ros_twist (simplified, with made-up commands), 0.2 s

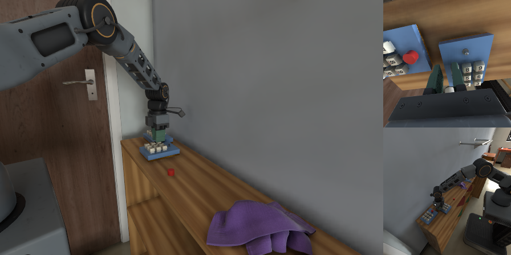R 557 264 55, 0 0 -100, -14 -99 0, 21. Base. Camera 164 -386 318, 64 72 -28, 75 -66 2

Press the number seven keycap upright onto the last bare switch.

twist: {linear: {x: 0.001, y: -0.008, z: 0.091}, angular: {x: 0.01, y: -0.02, z: -0.01}}
gripper: {position: 0.030}
cmd_vel: {linear: {x: 0.000, y: 0.000}, angular: {z: 0.00}}
